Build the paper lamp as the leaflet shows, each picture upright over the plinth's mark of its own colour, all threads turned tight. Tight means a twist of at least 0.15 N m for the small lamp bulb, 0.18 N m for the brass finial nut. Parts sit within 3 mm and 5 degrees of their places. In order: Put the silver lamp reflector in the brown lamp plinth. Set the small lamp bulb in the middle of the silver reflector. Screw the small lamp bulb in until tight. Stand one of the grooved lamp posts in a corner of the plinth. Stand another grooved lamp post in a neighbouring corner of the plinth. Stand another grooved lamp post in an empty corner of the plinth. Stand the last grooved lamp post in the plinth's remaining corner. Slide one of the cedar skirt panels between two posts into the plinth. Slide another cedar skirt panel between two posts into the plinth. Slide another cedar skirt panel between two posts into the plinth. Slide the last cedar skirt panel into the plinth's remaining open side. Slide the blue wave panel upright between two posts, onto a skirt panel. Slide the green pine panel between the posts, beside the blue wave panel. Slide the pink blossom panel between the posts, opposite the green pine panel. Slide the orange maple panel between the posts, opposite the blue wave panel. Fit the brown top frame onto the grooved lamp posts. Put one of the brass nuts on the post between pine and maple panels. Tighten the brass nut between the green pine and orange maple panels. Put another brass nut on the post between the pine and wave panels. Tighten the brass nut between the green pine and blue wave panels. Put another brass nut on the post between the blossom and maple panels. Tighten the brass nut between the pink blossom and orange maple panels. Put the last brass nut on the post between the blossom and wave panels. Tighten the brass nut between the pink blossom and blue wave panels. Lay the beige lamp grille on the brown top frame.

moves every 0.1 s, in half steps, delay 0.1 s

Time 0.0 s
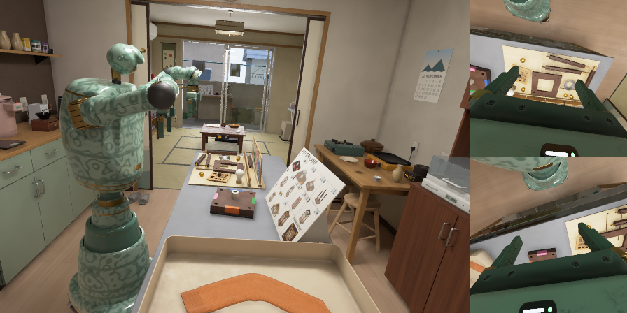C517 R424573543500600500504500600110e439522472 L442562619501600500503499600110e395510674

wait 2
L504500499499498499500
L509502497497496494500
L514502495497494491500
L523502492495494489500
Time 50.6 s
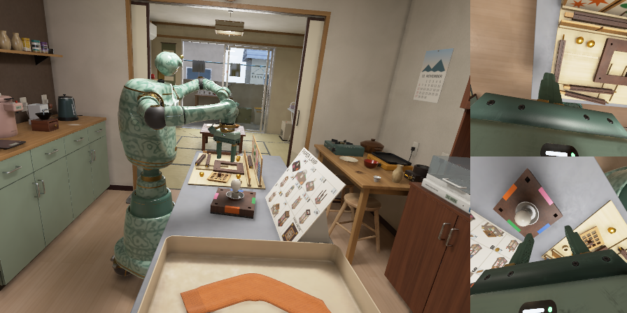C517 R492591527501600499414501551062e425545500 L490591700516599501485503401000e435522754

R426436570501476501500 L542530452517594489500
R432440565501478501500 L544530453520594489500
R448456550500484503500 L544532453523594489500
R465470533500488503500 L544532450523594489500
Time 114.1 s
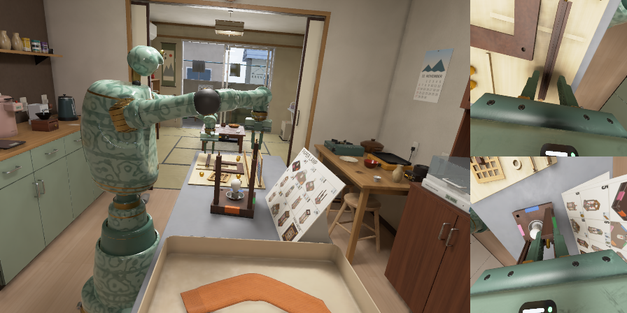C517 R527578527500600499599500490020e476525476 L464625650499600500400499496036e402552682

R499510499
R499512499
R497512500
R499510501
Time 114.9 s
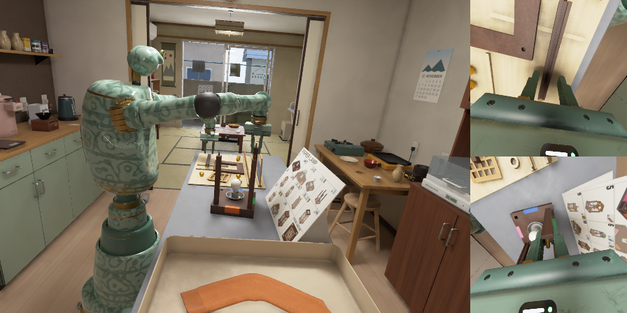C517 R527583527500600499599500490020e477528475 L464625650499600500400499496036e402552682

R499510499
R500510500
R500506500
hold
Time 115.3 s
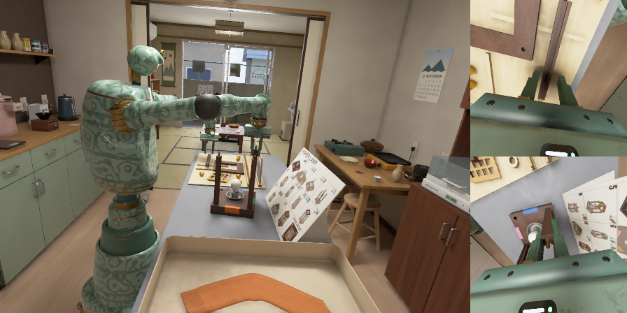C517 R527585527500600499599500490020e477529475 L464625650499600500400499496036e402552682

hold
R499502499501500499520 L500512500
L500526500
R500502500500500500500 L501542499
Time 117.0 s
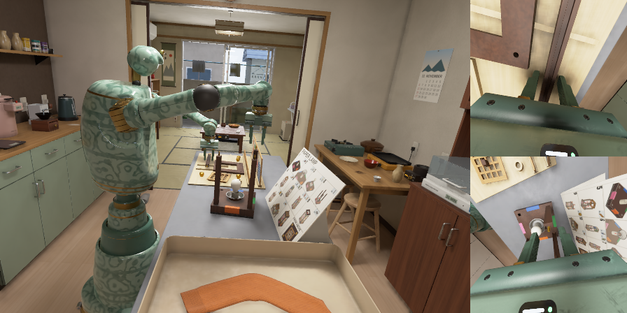C517 R527572527500600499599499490040e476522476 L464636650499600501400499497036e404556681

L497500500500500500500
hold
hold
L500500500
L500500500500500500490
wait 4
R494490514503498500500e503508503 L499492499
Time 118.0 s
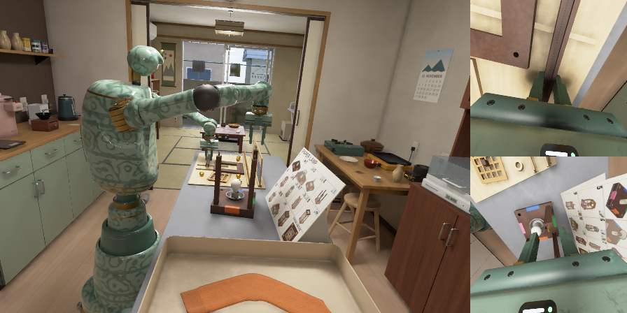C517 R527572527500600499599500490040e476522476 L464636650499600501400500497019e404556681

R486482532507498502500e504506510 L500480497
R473476562513494502500e500498514 L509460489493500498500
R459474588520492501500 L519442476482498498500
R450474610524490502500 L535432458466498496500
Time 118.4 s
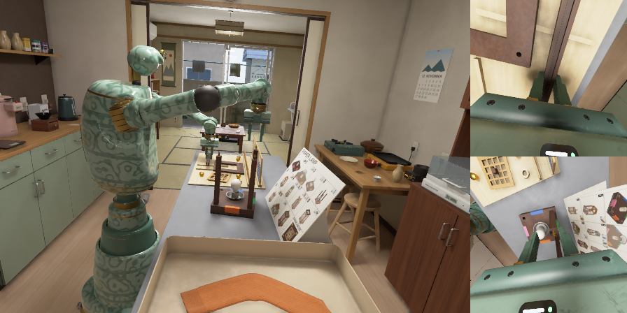C517 R525569533500600504600501492040e476522478 L465632649500600499400500497019e404555681

R447476622527490502500 L551422441451496494500
R446478626530488502500 L563418427439496494500
R446476623530488502500 L567418423434496494500
R444476624528488501500 L570416420432494493500
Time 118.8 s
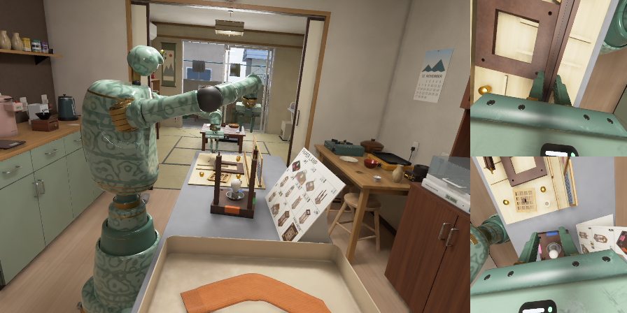C517 R514564558498598522600502500040e477524486 L474617638503595468400501494019e406554680

R444476624530490499500 L569414421432494493500
R447476619530490499500 L564418428435496495500e539520477
R452476609527490499500 L560424435441496496500
R462482585521494499500 L547440450453496495500
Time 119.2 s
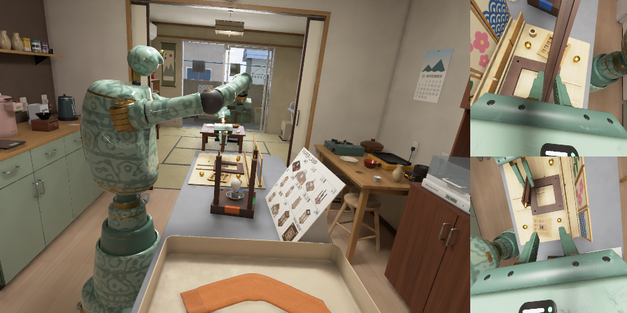C517 R503559583495592540600501508040e478527497 L488601622508570429401501490019e413557676

R473488556516496499500 L528460468469498496500
R487494527 L512480483484498498500
hold
hold
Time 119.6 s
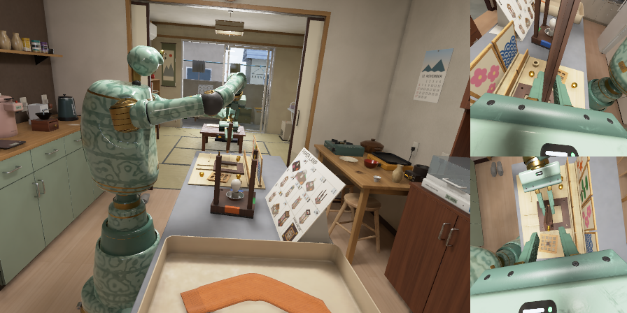C517 R498557596494587549599500512040e477529503 L495592614510551415401500488019e418561673

hold
R500506503
R500514506
R498526513500500497500
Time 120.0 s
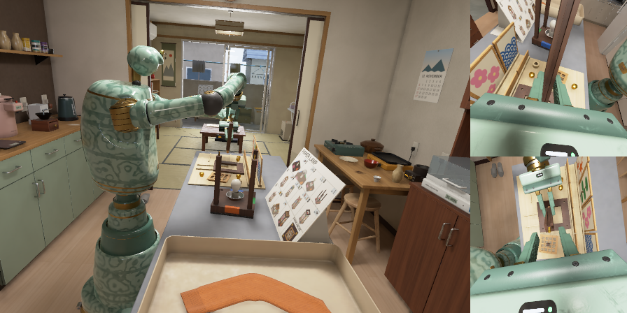C517 R498557596494587550599500512040e477529504 L495592614511551414401500488019e418561673

R500534517
R498538521
R497536520
R497526514
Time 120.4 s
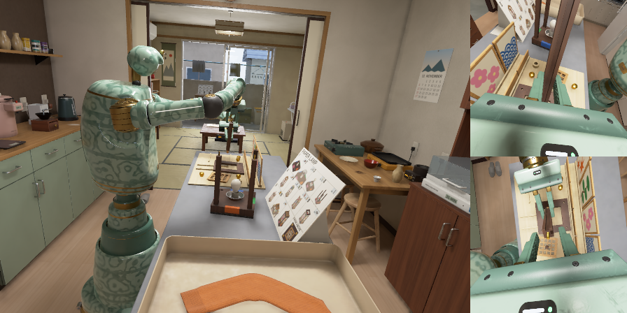C517 R498564600495587550599499512040e478533506 L495592614511551414401500488019e418561673

R497516508
R498508504
hold
hold
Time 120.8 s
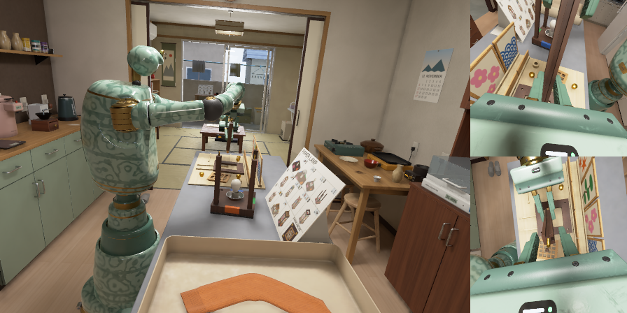C517 R498568602495587550599499512040e478535508 L495592614511551414401500488019e418561673

R499498499500500500460
hold
hold
hold
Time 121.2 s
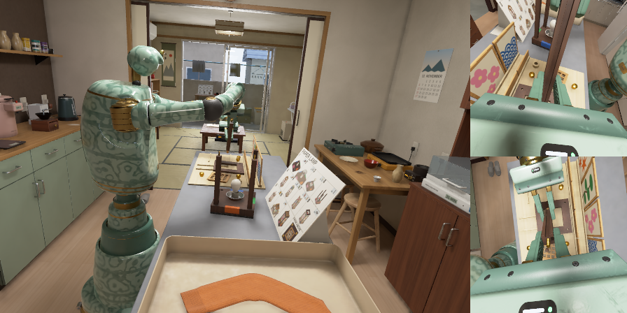C517 R498568602495587549599499512019e478535508 L495592614511551414401500488019e418561673

hold
hold
L500498500500500500523
hold
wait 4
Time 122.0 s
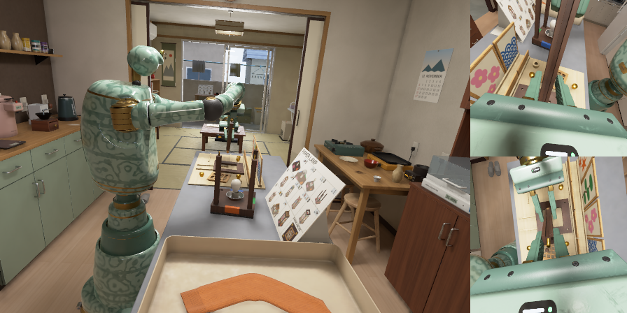C517 R498568602495587549599499512019e478535508 L496592614511551414401500488041e418561673

L497498503
L495494510
R497498494499504501500 L489484527503502500500
R496500482494512506500 L480472546509504497500
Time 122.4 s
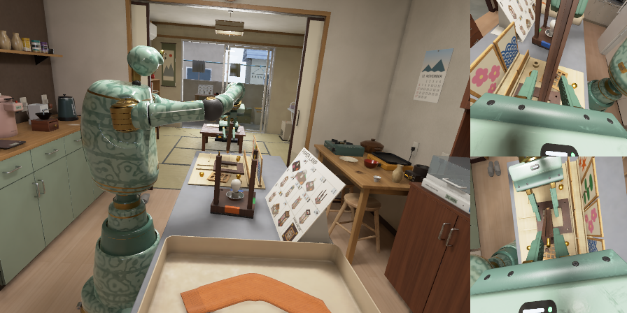C517 R498568602495587549599499511019e478535508 L495591616511551415401500488042e418561673

R496502455490528512500 L457466560523506495500
R495504422482548522500 L430468566540510493500
R491506395475566529500e508494427 L409470567555516492500
R489508378472578532500 L398472564564520492500
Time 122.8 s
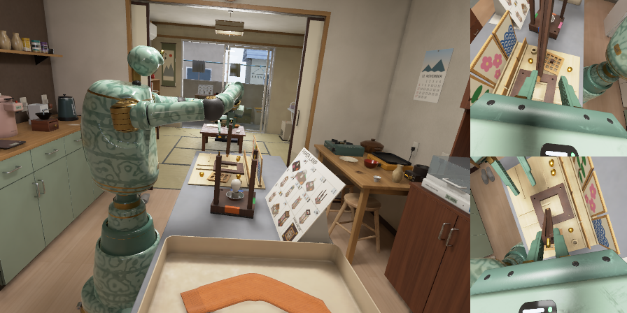C517 R497569591497591542598510485019e479534501 L485585629509567426400506494042e410553679

R491512371471586530500 L391474565570522492500
R489510370470590526500 L389474566571524496500
R489508370470590523500 L391474565568526499500
R489508370471592519500 L396472562565526502500
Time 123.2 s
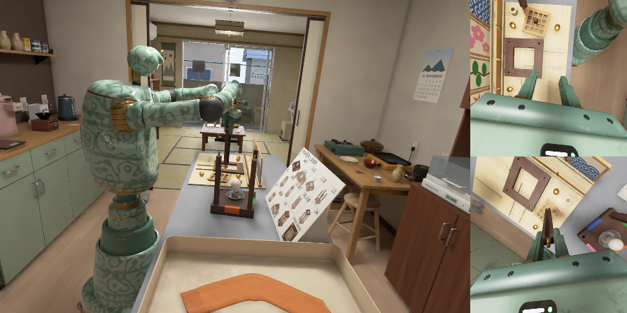C517 R495571564499597525568519429019e479532484 L463579642504593464401510513042e395543684

R491510371471592513500 L414476551555522503500
R491512377473588509500 L441480537540516504500
R493512397477574505500 L464488523524510505500
R494512423482554504500
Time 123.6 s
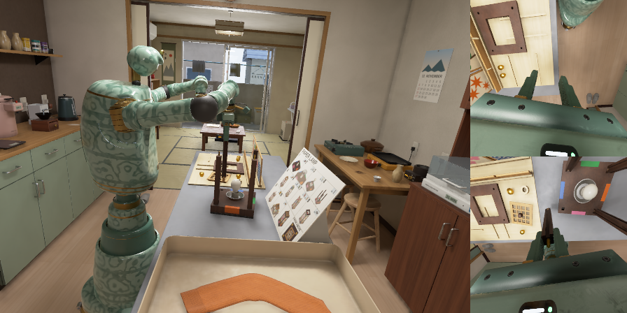C517 R493574539501600507510507401019e476530468 L448574652501600497404502529042e385539686

R496508455489532503500 L496500501
hold
hold
hold
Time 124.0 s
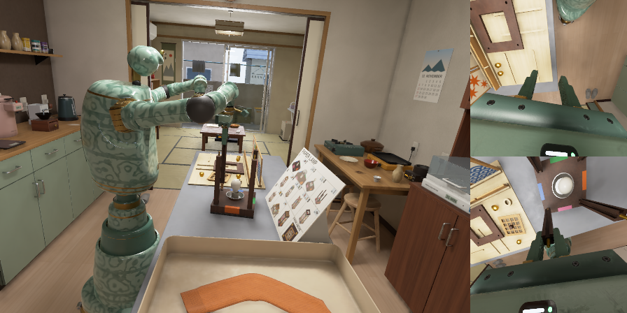C517 R492575531500600500490500400019e473529461 L447574653500600499404500529042e385538686

R499500501
R499504501499502501500
R499508501
R500510500
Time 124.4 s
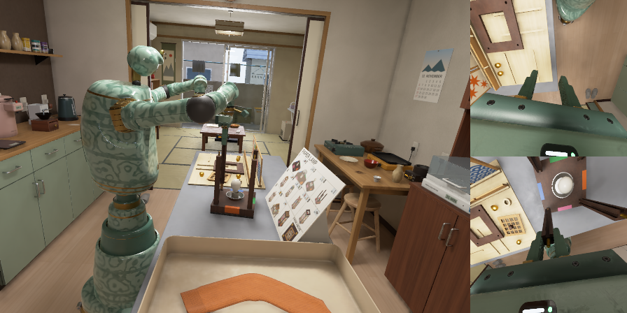C517 R492576531500600499489499401019e474529462 L447574653500600499404500529042e385538686

R500510500
R499512499
R497512500
R497510500500500500500
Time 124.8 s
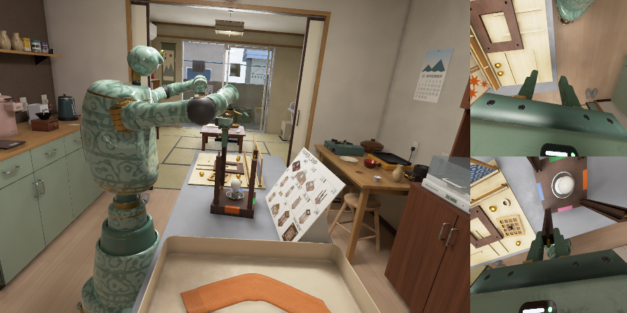C517 R492578531500600499489499401019e474531462 L447574653500600499404500530042e385538686

R499510499
R500512500
R500512500
R500510500
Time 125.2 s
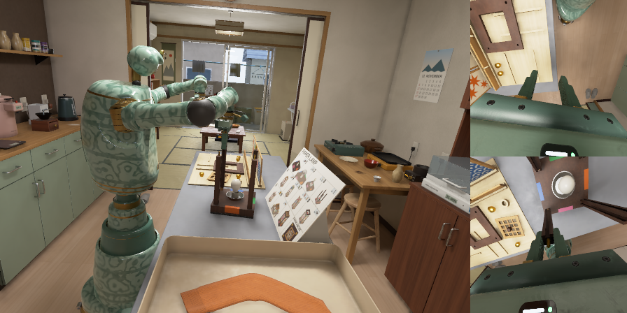C517 R492581531500600499489499401019e474532462 L447574653500600499404500530042e385538686

R499510499
R497510500
R497512500
R500512500
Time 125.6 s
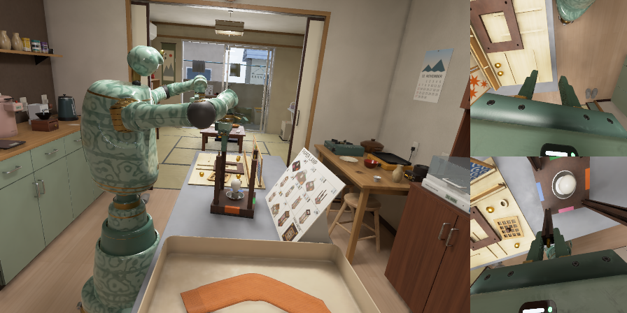C517 R492583531500600499490499401019e474534462 L447574653500600499404500530042e385538686

R500510500
R499510499
R500500500
hold
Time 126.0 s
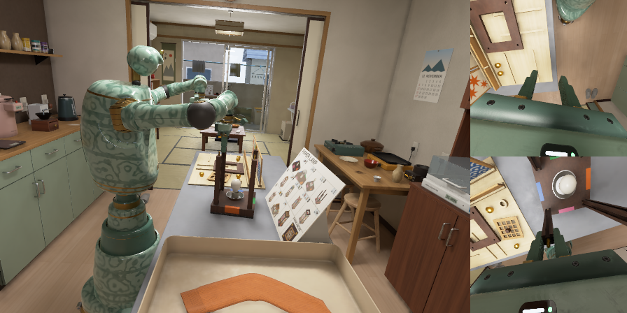C517 R492584531500600499490499401019e474534462 L446574653500600499404500530042e385538686

R500500500
hold
hold
hold
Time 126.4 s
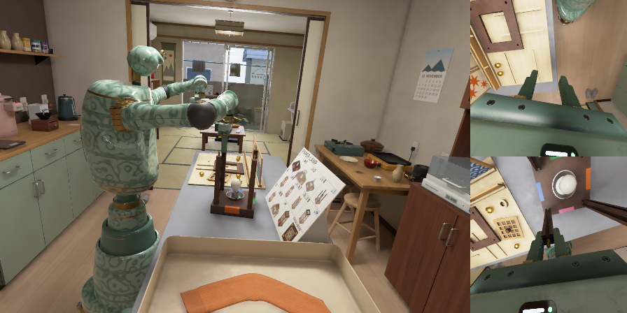C517 R492584531500600499489499401019e474534462 L447574653500600499404500529042e385538686

R499500499500500500521 L505510514500496500480
L512524533501488499500
R499496499 L525542559502480496500
R499490501 L535556580500474494500
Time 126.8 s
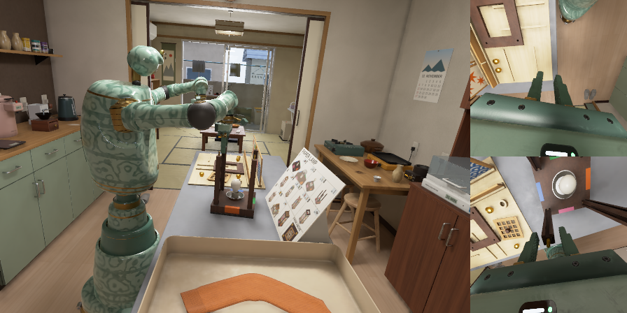C517 R492584531500600499489499401040e474534462 L448577657500600500403500524022e384539686

R499476501 L539566593502468493500
R499458499 L541572602502466493500
R500442489500504500500 L541574602502466493500
R502438473500508500500 L543574603502466493500
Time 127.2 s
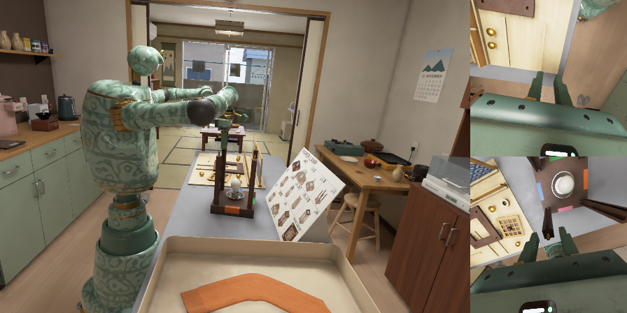C517 R492578531500600499489499401040e474532462 L457591677504600500400504502022e383543686

R506450445500516500500 L543572603503464492500
R509468417500526500500 L541570602502466490500
R510484391500534500500 L541570599502466490500
R510494380500536500500 L539564590502470493500
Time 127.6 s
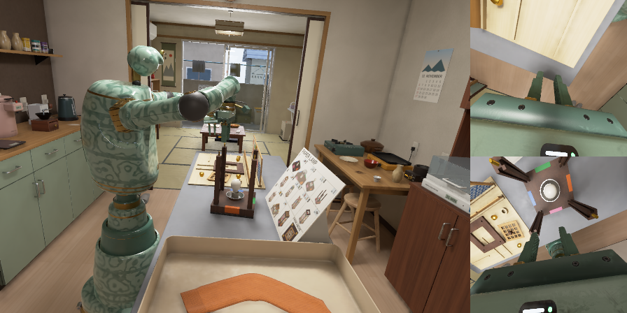C517 R494569518500600500475500403040e469527454 L465607698508600502403508478022e388547686

R512502376499538501500 L531550570502476493500
R512506376499538501500 L520532547503484494500
R512510379500538500500 L509514524502492496500
R510514377500538500500
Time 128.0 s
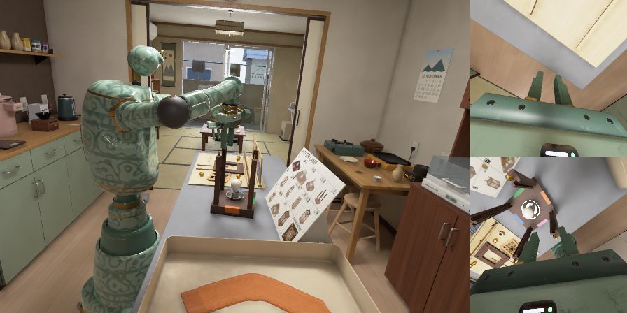C517 R496570492500600500450500413040e457530436 L470617711510599504408511464022e397551684

R512516381497536500500
R510518391497534500500
R508514418497526500500 L501500501
R504510444497518500500
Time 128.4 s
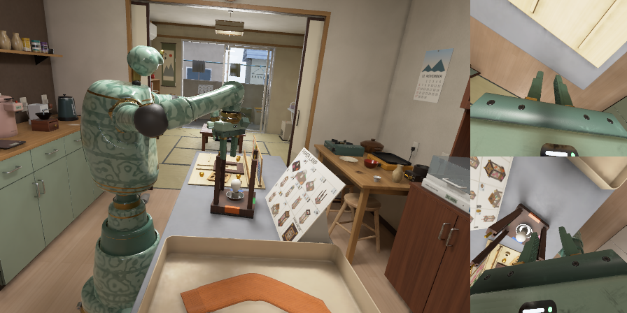C517 R498573469500600501430500429040e445534425 L470617712511599504408512463022e397551684

R502504473 L500500500
R500500492500502500500
hold
hold
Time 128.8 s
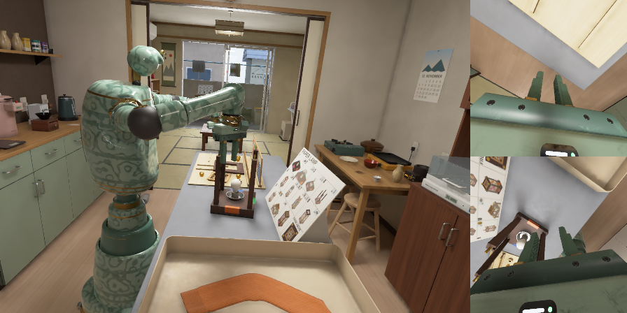C517 R498574464500600500426500432040e442536423 L471617712511599504408512463022e397551683

B500500499
R500500500 B500502491
B500506475
B500511458
B500514444
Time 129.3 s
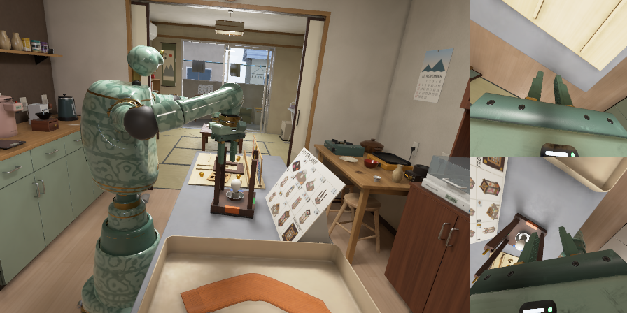C517 R496574461500600500424500435040e438536422 L475617710512599504407512466022e401551684

B500515436
B500516432
R499500499 B500516435
B501514443
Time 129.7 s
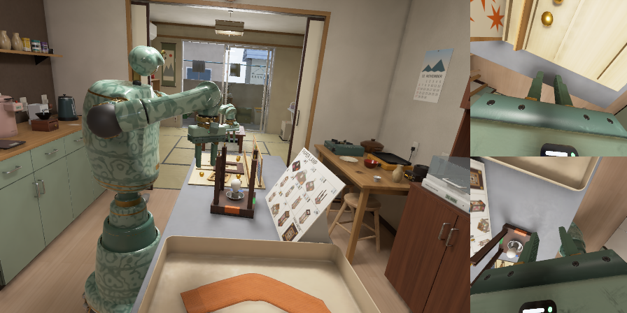C517 R478574447500600500414500449040e414536419 L502617695512599502402512483022e424551683

B501511455
B500507472
hold
hold
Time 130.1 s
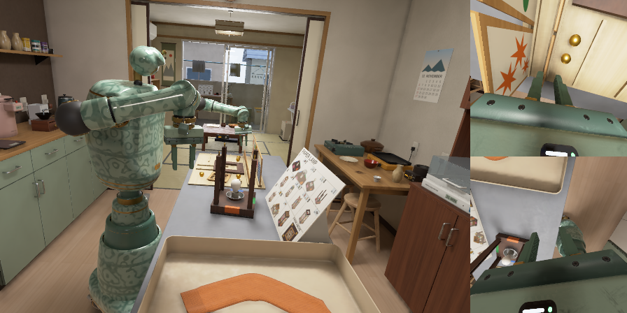C517 R464574439500600500408500461040e396536419 L520617682512599500401512496022e441551680

hold
hold
L501514499
L503528497503500500500
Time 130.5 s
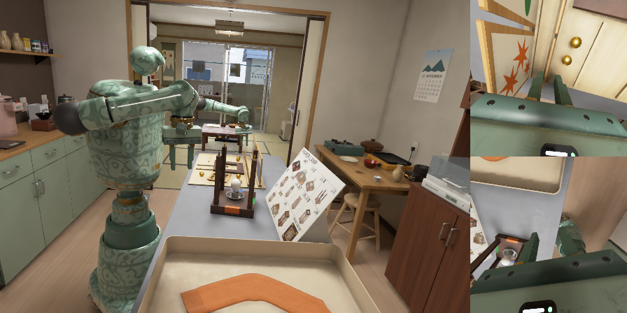C517 R463574439500600500408500461040e396536419 L520617681512599500401512497022e442551680

L506546497504500502500
L507552499
L507546499
L503530500501500499500
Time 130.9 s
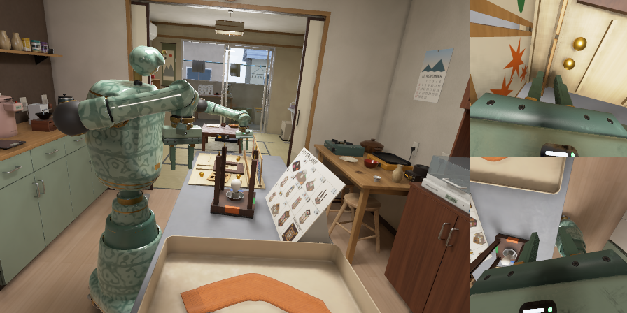C517 R463574439500600500408500461040e396536419 L521625681511599502401511497022e444554677

hold
L499504501
hold
L500500500
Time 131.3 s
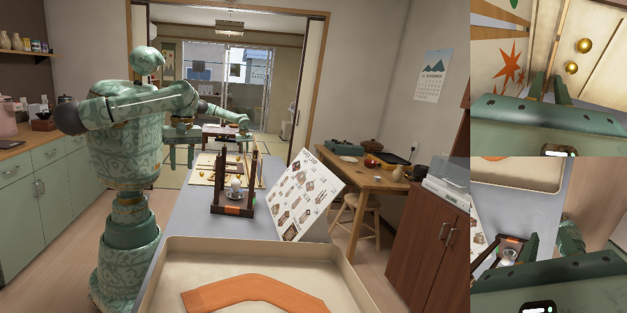C517 R463574439500600500408500461040e396536419 L522629681512599503401512497022e445556676

hold
hold
L500498500
L501498499
hold
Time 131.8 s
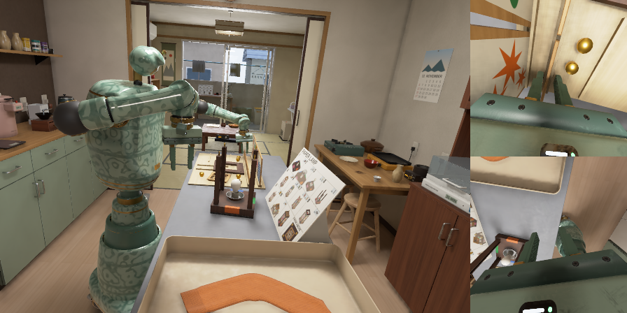C517 R463574439500600500408500461040e396536419 L522629681512599503401512497022e445556676

L499498499
hold
hold
L499500501500500500484
hold
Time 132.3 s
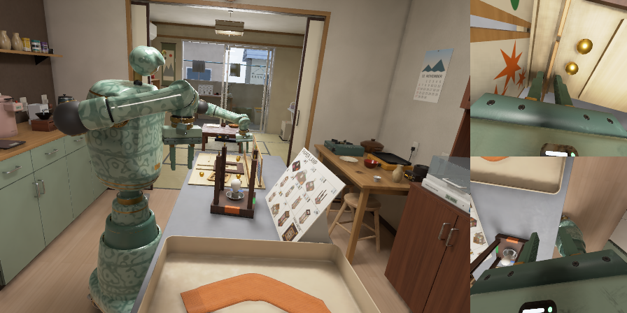C517 R463574439500600500408500461040e396536419 L522629681512599503401512497022e445556676

hold
hold
L501498501500500500497
hold
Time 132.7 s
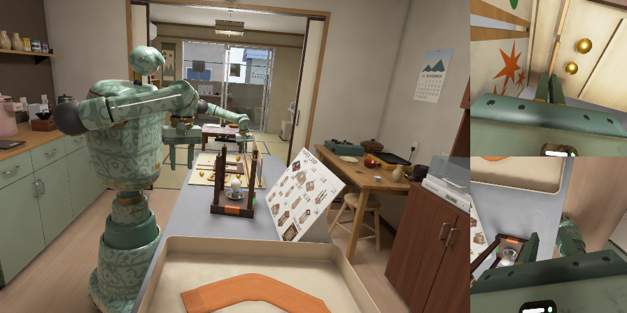C517 R463574439500600500408500461040e396536419 L522629681511599503401511497005e445556676

hold
L503496500500500497507
L504494499
L501488499
